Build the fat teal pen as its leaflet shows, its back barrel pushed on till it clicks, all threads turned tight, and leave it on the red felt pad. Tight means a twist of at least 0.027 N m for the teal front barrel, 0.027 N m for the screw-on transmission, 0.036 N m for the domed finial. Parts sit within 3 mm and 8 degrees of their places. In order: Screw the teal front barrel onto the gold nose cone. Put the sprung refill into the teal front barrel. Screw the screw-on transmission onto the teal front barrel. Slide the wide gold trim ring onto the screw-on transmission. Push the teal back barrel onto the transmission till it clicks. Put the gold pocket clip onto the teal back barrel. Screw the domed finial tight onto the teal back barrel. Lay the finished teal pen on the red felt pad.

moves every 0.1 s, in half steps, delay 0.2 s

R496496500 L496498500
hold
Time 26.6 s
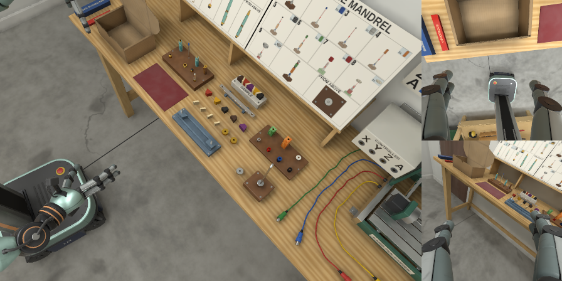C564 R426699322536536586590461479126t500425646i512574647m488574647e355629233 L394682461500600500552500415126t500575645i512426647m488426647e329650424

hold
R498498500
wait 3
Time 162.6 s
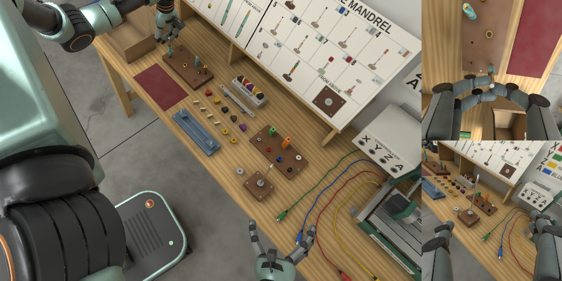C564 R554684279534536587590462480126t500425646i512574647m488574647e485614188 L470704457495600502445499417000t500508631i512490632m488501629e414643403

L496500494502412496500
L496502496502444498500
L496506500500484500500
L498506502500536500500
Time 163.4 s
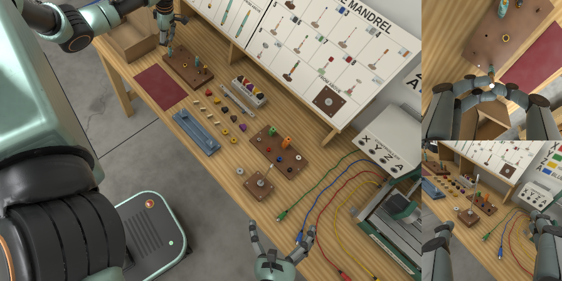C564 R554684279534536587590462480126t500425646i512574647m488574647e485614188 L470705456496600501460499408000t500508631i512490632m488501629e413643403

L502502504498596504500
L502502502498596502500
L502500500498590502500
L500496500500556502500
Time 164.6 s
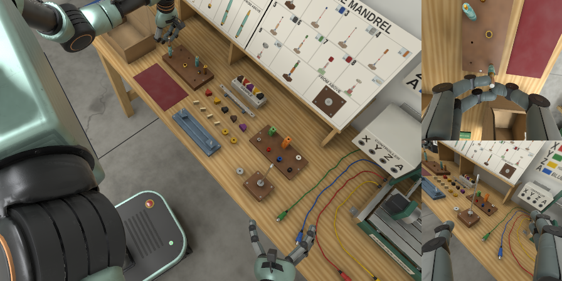C564 R554684279534536587590462480126t500425646i512574647m488574647e485614188 L470704457495600502445499417000t500508631i512490632m488501629e413643403

L496500496502412496500
L498504498502444498500
L498506500502484500500
L500506502500534500500t500488493m500505496
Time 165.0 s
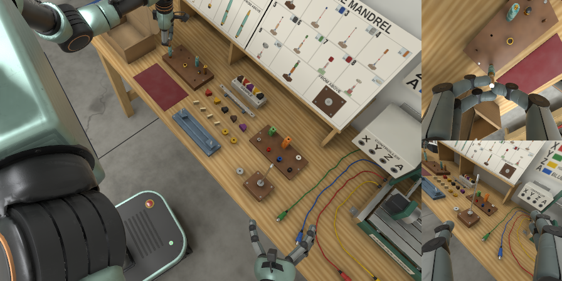C564 R554684279534536587590462480126t500425646i512574647m488574647e485614188 L470705456496600501501501400000t500508631i512490633m488501629e412644403

L500502504498574502500t500492496i500517488m500503498
L500500506498592502500t500494497i500515490m500501499
L500500506498598502500t500492496i500517488m500502498
L500500504498598502500t500491495m500503497
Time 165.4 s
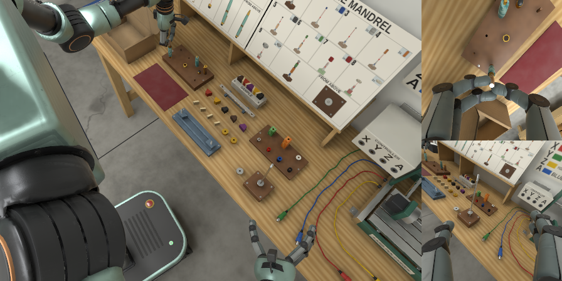C564 R554684279534536587590462480126t500425646i512574647m488574647e485614188 L470706457496600502452499412000t500508631i512490632m488500629e413643403

L502500504498596504500t500489493i500518486m500505496
L504500502498594504500t500488493i500519486
L504500500498588502500t500486492i500520485m500507495
L502500500498558500500
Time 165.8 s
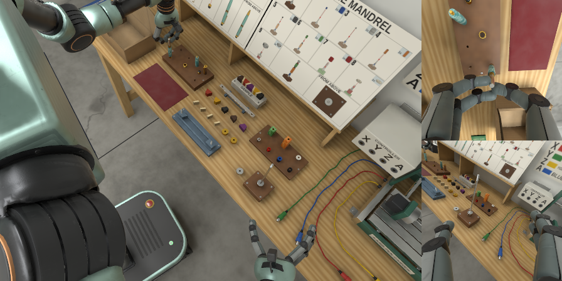C564 R554684279534536587590462480126t500425646i512574647m488574647e485614188 L471706458495600503410497456000t500508631i512490632m488501629e415643403

L498500500500522500500t500490494i500518487m500504497
Lt500492496i500517488m500502498
Lt500493496i500516489
Lt500494497i500514490m500500499
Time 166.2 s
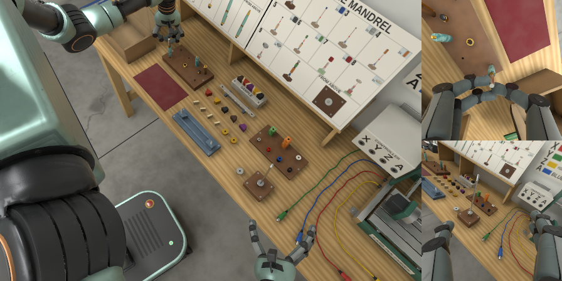C564 R554684279534536587590462480126t500425646i512574647m488574647e485614188 L471706458495600504402496481000t500508631i512490632m488501629e415643402

L498496500
L498490500500492500500
L498490498500460498500
L496490498502426496500t500492496i500515489m500502498
L492496495502408496500t500494497i500514490m500501499
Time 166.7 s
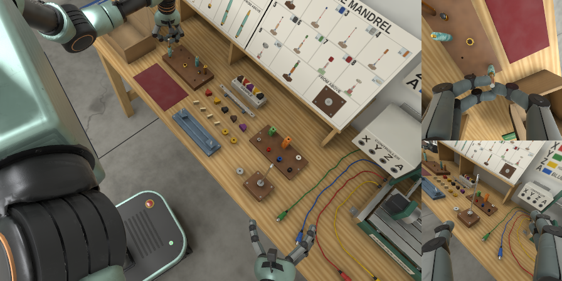C564 R554684279534536587590462480126t500425646i512574647m488574647e485614188 L471705458495600503405496469000t500508631i512491632m488500629e415643403

L492498495502406496500t500493496i500516489m500502498
L494500496502404496500t500491495i500517488m500503497
L496500496502402496500t500490494m500505497
L496498496502404498500t500488493i500519486m500506496
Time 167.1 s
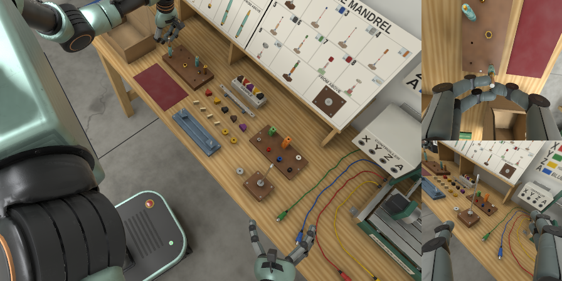C564 R554684279534536587590462480126t500425646i512574647m488574647e485614188 L470705457496600502453499412000t500508631i512491632m488500629e413643403

L496498496502412498500t500487491m500506495
L498502496502444498500t500486491i500520485m500507495
L498508498502486498500
L498506502500536500500t500488492i500519486m500505496
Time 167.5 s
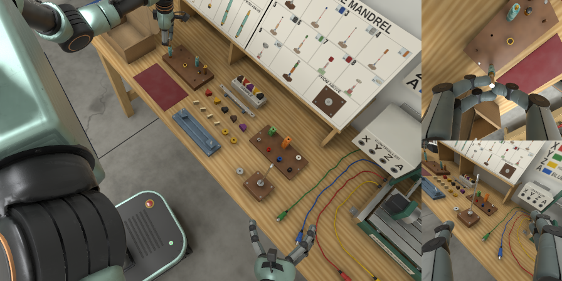C564 R554684279534536587590462480126t500425646i512574647m488574647e485614188 L470705456496600501501501400000t500508631i512490632m488501629e412644403

L498502506498574502500t500492495i500517488m500502497
L500500506498592502500t500494497i500515490m500501499
L502500506498594502500i500514490
L502500504498598504500m500501499
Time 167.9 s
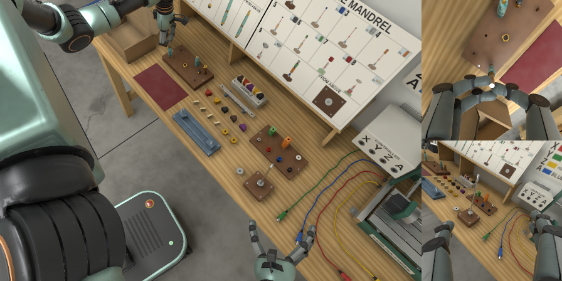C564 R554684279534536587590462480126t500425646i512574647m488574647e485614188 L470706457496600502452499412000t500508631i512491632m488500629e413643403

L502500504498598504500i500514491
L502498502498594502500t500492494i500504500
L502498500498588502500i500504500m500503498
L500498500498558502500t500492494
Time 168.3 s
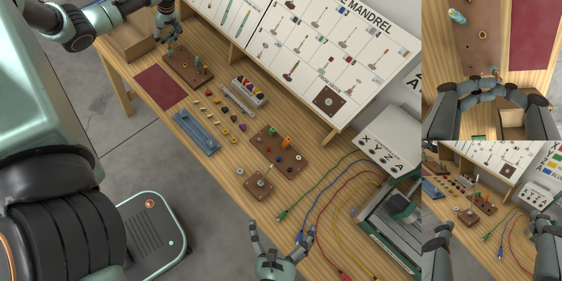C564 R554684279534536587590462480126t500425646i512574647m488574647e485614188 L471706458495600503410497456000t500506630i512499628m488499629e414643403

Lt500493495
hold
L498500500500500500500i500503499m500502499
Lt500494496
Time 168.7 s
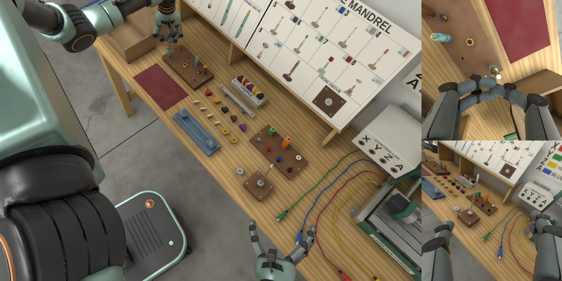C564 R554684279534536587590462480126t500425646i512574647m488574647e485614188 L471706458495600503402496480000t500505629i512499629m488499629e415643403

L498498498t500496497i500501500m500501500
Lt500498498i500499500m500499500
Lt500500499i500498501m500497501
Lt500500499i500498501
Li500499501
hold
Lt500501499i500497501m500497501
L498498500t500507500i500492501m500492501
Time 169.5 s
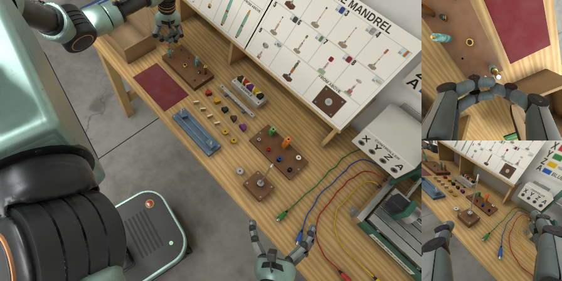C564 R554684279534536587590462480126t500425646i512574647m488574647e485614188 L471706458495600503402496480000t500506630i512497629m488497629e415643402

Lt500510501i500489501m500489501
Lt500509501i500490501m500490501
Lt500505500
Li500497500
hold
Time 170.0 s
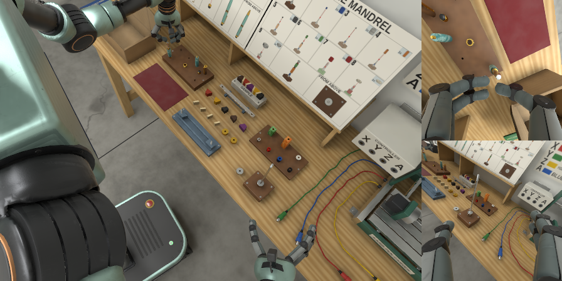C564 R554684279534536587590462480126t500425646i512574647m488574647e485614188 L471706458495600503402496480014t500516630i512485631m488485631e415643402

L498496500
L498486500
L498474500
L498472500500490498500
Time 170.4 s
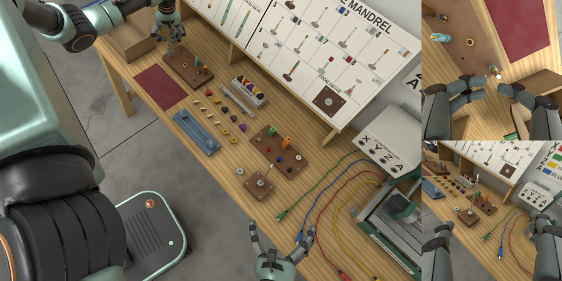C564 R554684279534536587590462480126t500425646i512574647m488574647e485614188 L471704458495600503402496480015t500517630i512484631m488484631e415643403

L496476498498478498500
L494484498498460496500
L494494498498446494500
L496498498498444494500
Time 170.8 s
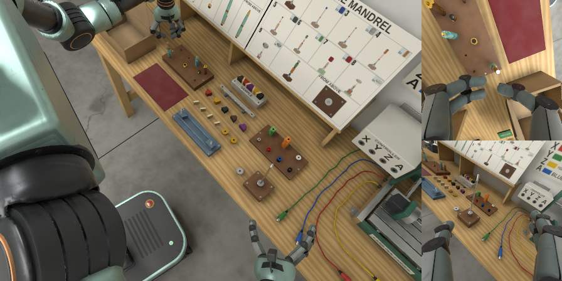C564 R554684279534536587590462480126t500425646i512574647m488574647e485614188 L471700457497600502408498460015t500517630i512484631m488484631e413643404

L496498498498450494500
L496498500498468496500
hold
L498498500500498500500
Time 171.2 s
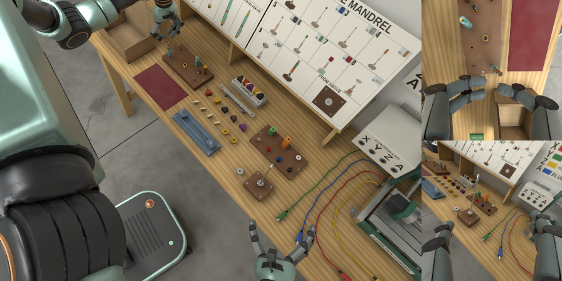C564 R554684279534536587590462480126t500425646i512574647m488574647e485614188 L470700457500600500424500435015t500517630i512484631m488484631e411642405

hold
L498498498502500498500
L495500488514500497500
L490504475526500496500t500499500m500501500
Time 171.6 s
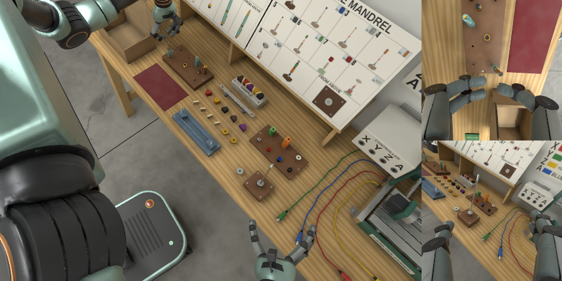C564 R554684279534536587590462480126t500425646i512574647m488574647e485614188 L470700457500600501425500434015t500517630i512484631m488484631e410643404

L490512475526500496500t500497499i500502499m500502499
L493520485518500495500t500498500i500502500m500502500
L498524496510500499500t500498499m500501499
L500524502t500500501m500501500
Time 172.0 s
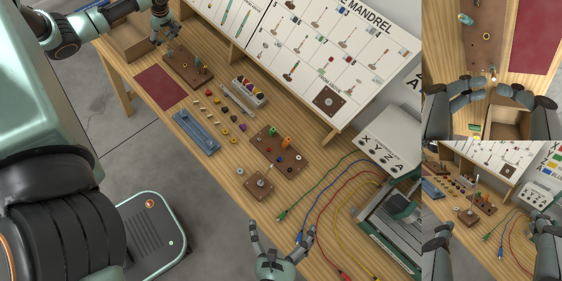C564 R554684279534536587590462480126t500425646i512574647m488574647e485614188 L469702454503599517425513435012t500515629i512485630m488485631e403647397

L500516504500500500500
Lt500501500
hold
Lt500497500i500503500m500503500
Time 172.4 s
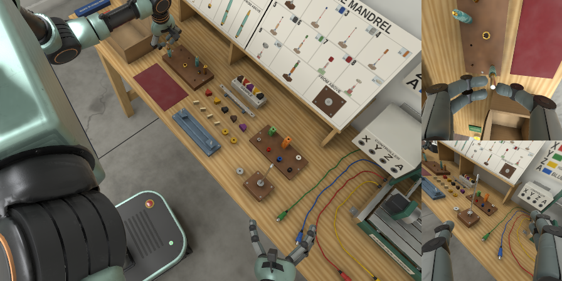C564 R555684279534536587590462480126t500425646i512574647m488574647e485614188 L470706454503598518425514436012t500515630i512486631m488486630e404648396

Lt500495500i500505500m500505500
Li500505500m500505500
Lt500496500i500505500m500505500
Lt500496500i500505500m500505500
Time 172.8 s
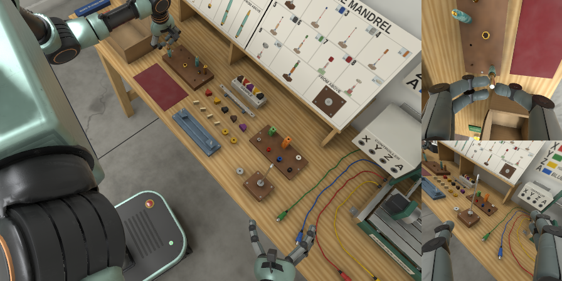C564 R554684279534536587590462480126t500425646i512574647m488574647e485614188 L469706454503598518425514436004t500511630i512490631m488490631e404648396

Lt500500499i500502499m500501499
Lt500495495i500506496m500504497
Lt500489491i500510493m500507494
Lt500487491i500511493m500509495
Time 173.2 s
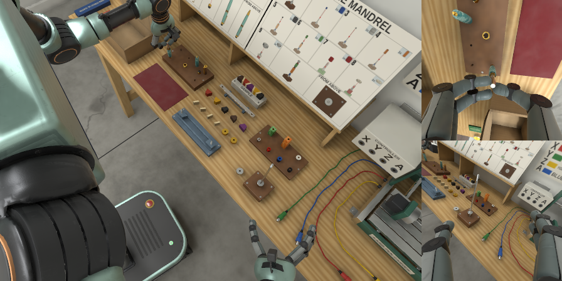C564 R554684279534536587590462480126t500425646i512574647m488574647e485614188 L469706454503598518425514436001t500510629i512491631m488494629e404648396

Lt500486491i500513493m500507496
Lm500505498
Li500515492
Lm500505498
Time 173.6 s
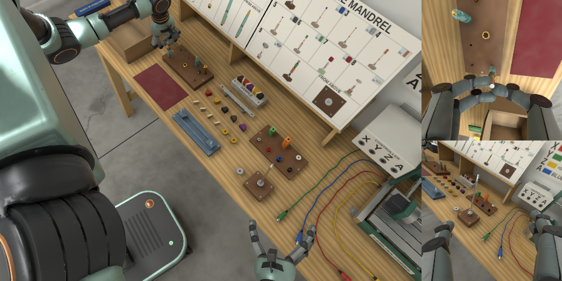C564 R554684279534536587590462480126t500425646i512574647m488574647e485614188 L469706454503598518425514436000t500509629i512490631m488500627e404648396

hold
L500496504496500502500
L501494508490500503500
L503494512486500505500
L503494512486500505500
L503494512486500505500
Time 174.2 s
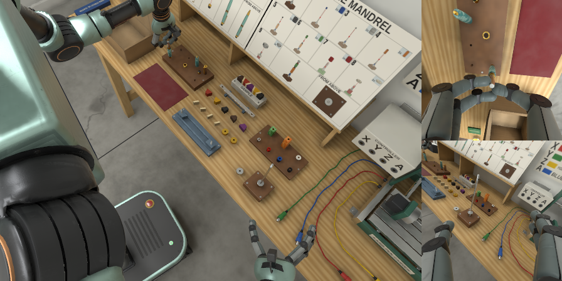C564 R554684279534536587590462480126t500425646i512574647m488574647e485614188 L470706455500599512425508435000t500509629i512490631m488501627e407647399

L501492510488500503500
L500494506492500501500
L498496502
hold
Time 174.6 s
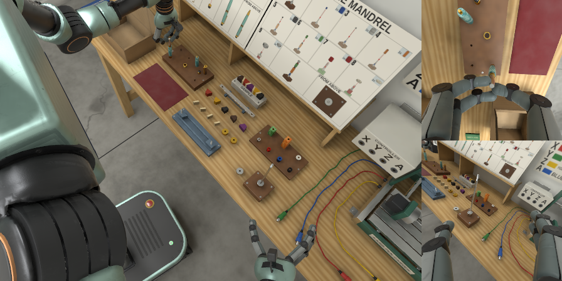C564 R554684279534536587590462480126t500425646i512574647m488574647e485614188 L471705457498600503424500435000t500509629i512490631m488501627e412644402

hold
hold
L496498498502452498500t500486491i500516491m500505497
L496498496502404498500
L494498494502382496500
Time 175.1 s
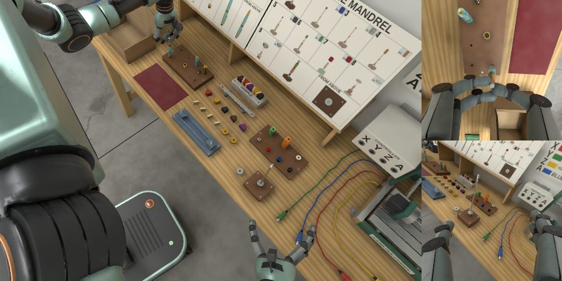C564 R554684279534536587590462480126t500425646i512574647m488574647e485614188 L470705457498600503426501432000t500509629i512490631m488501627e412644402

L496500494502392496500
L496504496502430498500
L498508498500480498500t500486490i500517490
L498506502500534500500
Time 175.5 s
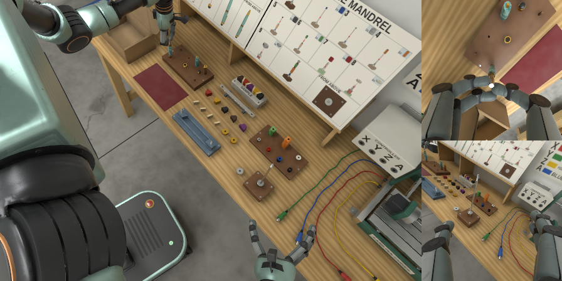C564 R554684279534536587590462480126t500425646i512574647m488574647e485614188 L470705456497600503495503400000t500508630i512490632m488500628e412644402

L498502504500574502500
L500502504498592504500
L500500504498596504500
L502498504498594502500t500490493i500508496m500506497
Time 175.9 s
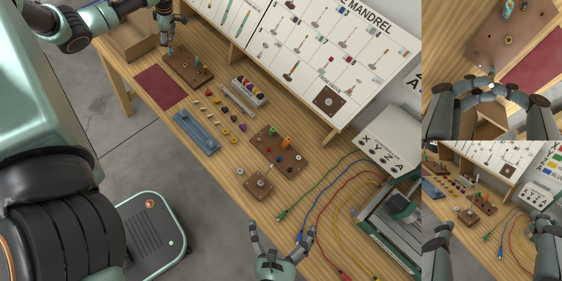C564 R554684279534536587590462480126t500425646i512574647m488574647e485614188 L470706457498600503465502406000t500506628i512494630m488500627e412644402

L502498504498596502500i500507497
L502498502498594502500t500491494m500505498
L502498502498590504500t500493495i500505498m500504499
L502498502498556502500t500494496i500504498m500503499
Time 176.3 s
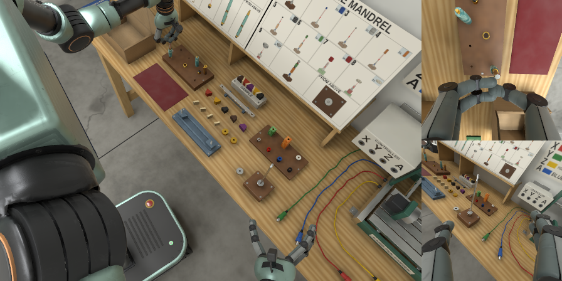C564 R554684279534536587590462480126t500425646i512574647m488574647e485614188 L471706457498600503413499451000t500504628i512499628m488500627e413644402

L500498500500520500500t500494496
L498500498500504500500t500496498i500502499m500501500
Lt500499499i500499500m500499501
L498498500t500501500i500498501m500497502
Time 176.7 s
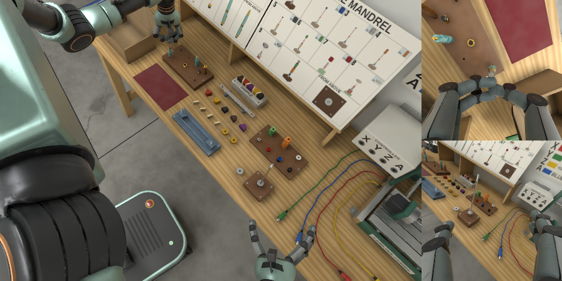C564 R554684279534536587590462480126t500425646i512574647m488574647e485614188 L471706458497600503402498482000t500504628i512499629m488500628e414644402

Lt500501500i500498501m500497502
hold
Lt500503500i500496501m500495502
Lt500509501i500491501m500490502
Lt500511500i500488500m500488501
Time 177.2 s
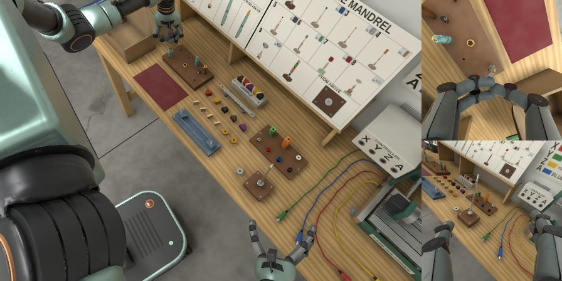C564 R554684279534536587590462480126t500425646i512574647m488574647e485614188 L471706458497600503402498483000t500507629i512495631m488495630e414643403

Lt500509500m500490500
hold
hold
Lt500499500m500499500
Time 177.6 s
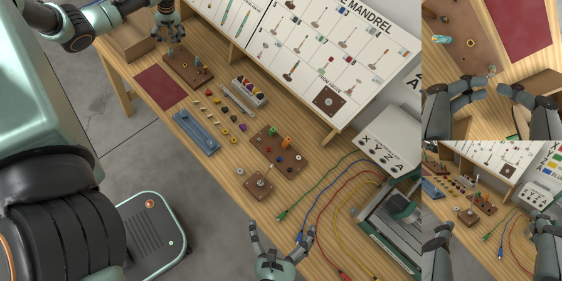C564 R554684279534536587590462480126t500425646i512574647m488574647e485614188 L471706458497600503402498483015t500517629i512485630m488484631e414643403

L498496500t500499500
L498484500m500501500
L498472498500498500500
L496470498500488498500
L496476500498474498500
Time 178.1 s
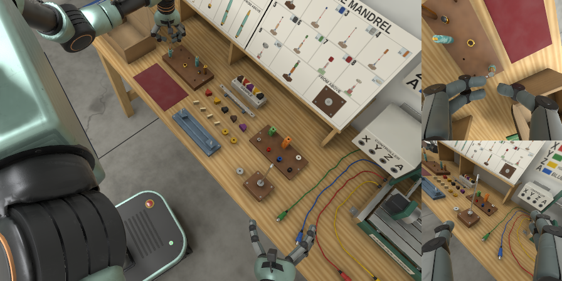C564 R554684279534536587590462480126t500425646i512574647m488574647e485614188 L471704458497600503402498482016t500517629i512484630m488484631e413643403

L494486500498456498500
L496492498498444496500
L494498498498442496500
L496498498496448496500
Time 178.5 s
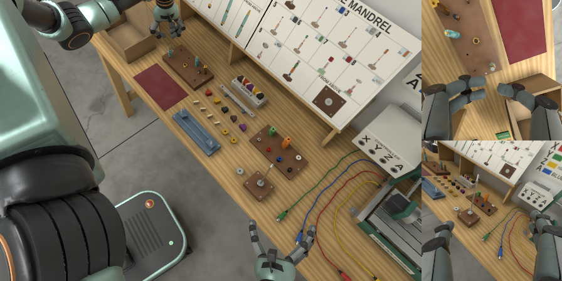C564 R554684279534536587590462480126t500425646i512574647m488574647e485614188 L471700457499600502411499455015t500517629i512484630m488484630e412643404

L496498500498468498500
L498498500
hold
hold
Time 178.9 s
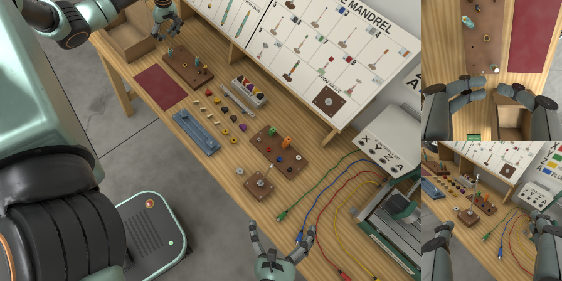C564 R554684279534536587590462480126t500425646i512574647m488574647e485614188 L470700457500600500425500434015t500517629i512484630m488484630e411642405

L501500490512500505500
L503502480521500509500
L506502472525500510500t500498499i500501499m500502499
L506504476525500510500t500498500i500502500m500502500
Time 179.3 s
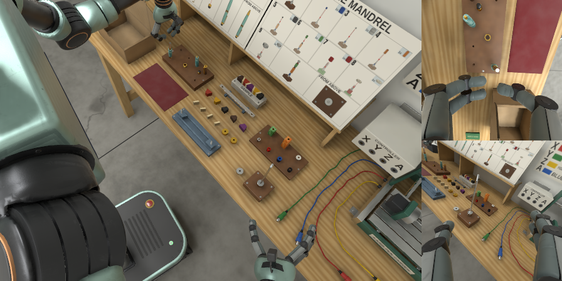C564 R554684279534536587590462480126t500425646i512574647m488574647e485614188 L471701456497600508425503434015t500517629i512484630m488484630e411645401

L501514488518500507500t500498499m500501499
L498522500t500497498i500503499m500503499
L496524506t500501500i500500501m500501500
L496520506t500501501i500500501m500500501
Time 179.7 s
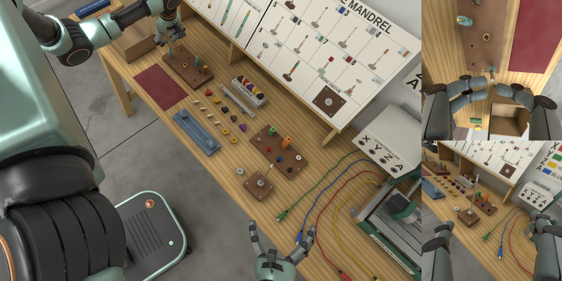C564 R554684279534536587590462480126t500425646i512574647m488574647e485614188 L472702453492598520424507435012t500515629i512485630m488486630e413649394

hold
hold
L498498498
Lt500495500i500505499m500505500
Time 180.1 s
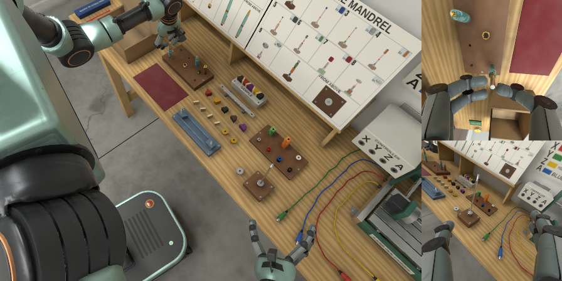C564 R554684279534536587590462480126t500425646i512574647m488574647e485614188 L472706454492598520424507435012t500515629i512486631m488487630e413649394

hold
Li500505500m500505500
Lt500496500i500505500m500505500
Lt500501500i500500501m500505500
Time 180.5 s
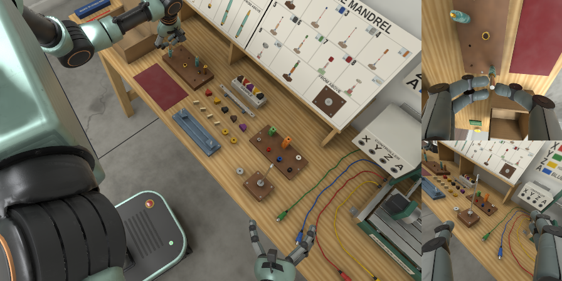C564 R554684279534536587590462480126t500425646i512574647m488574647e485614188 L472706454492598520424507435004t500511629i512490630m488490631e413649394

Lt500499499i500502499m500501499
Lt500494495i500506496m500504497
Lt500488492i500510493m500507494
Lt500488491i500511492m500508494
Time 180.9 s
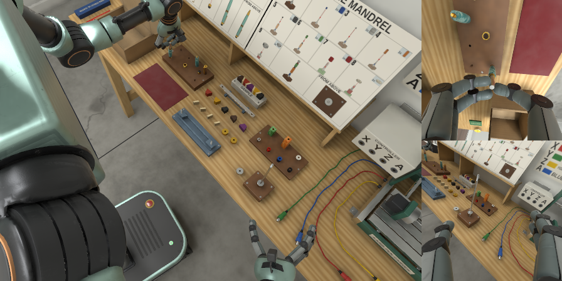C564 R554684279534536587590462480126t500425646i512574647m488574647e485614188 L472706454492598520424507435001t500510629i512491631m488495630e413649394

Lt500487491i500514492m500507496
Lt500488492m500505498
hold
Lt500487492i500516492
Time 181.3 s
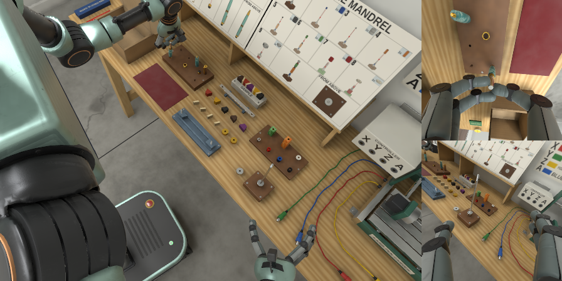C564 R554684279534536587590462480126t500425646i512574647m488574647e485614188 L472706454492598520424507435000t500509629i512489631m488500627e413649394

L496498502496500500500m500505497
L495494508490500497500
L493494514486500495500t500487491i500517491
L493496514484500495500
L493496514484500495500
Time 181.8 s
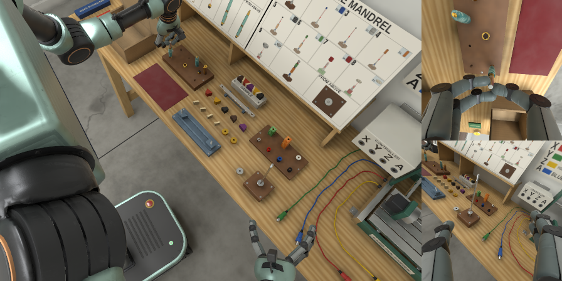C564 R554684279534536587590462480126t500425646i512574647m488574647e485614188 L471706455494599514424505435000t500508630i512489632m488500627e413647397

L493494512484500495500
L493492510488500495500
Lt500486490i500518489m500506496
hold
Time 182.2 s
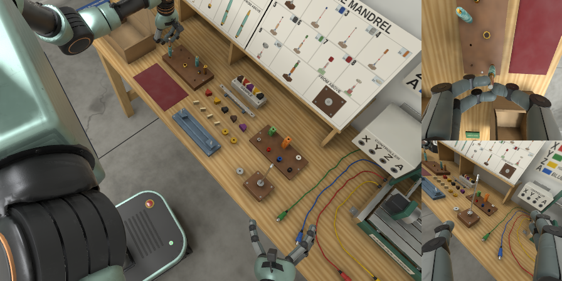C564 R554684279534536587590462480126t500425646i512574647m488574647e485614188 L470705457497600504425500434000t500508630i512489632m488500627e412644402

hold
L496498498500452498500
L496498496502404496500
L494498494502384496500
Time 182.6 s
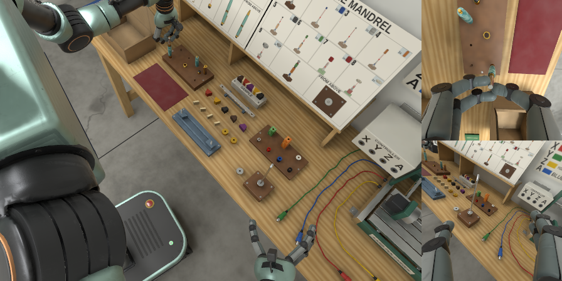C564 R554684279534536587590462480126t500425646i512574647m488574647e485614188 L470705457498600503433501426000t500508630i512489632m488500628e412644403

L496500494502390496500
L496504496502428498500
L498508498500480500500
L498506500500534502500
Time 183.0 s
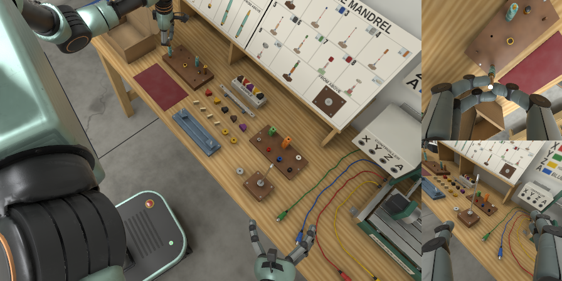C564 R554684279534536587590462480126t500425646i512574647m488574647e485614188 L470705456498600503498503400000t500508630i512489632m488500628e411644402

L498504504498574502500
L498504504498594502500
L498502506498600504500
L500502504498600504500
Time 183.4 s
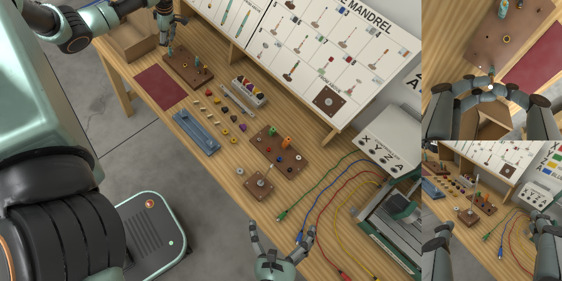C564 R554684279534536587590462480126t500425646i512574647m488574647e485614188 L470706457498600503458502409000t500508630i512489632m488500628e412644402

L502502504496598504500
L502502502496598504500
L502502502498592504500
L500502500500558502500
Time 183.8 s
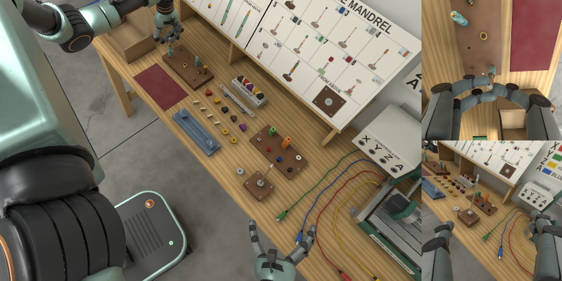C564 R554684279534536587590462480126t500425646i512574647m488574647e485614188 L471706458498600503406499466000t500508630i512489632m488500628e413643403

L498502500500522500500
Lt500487491i500519488
hold
hold
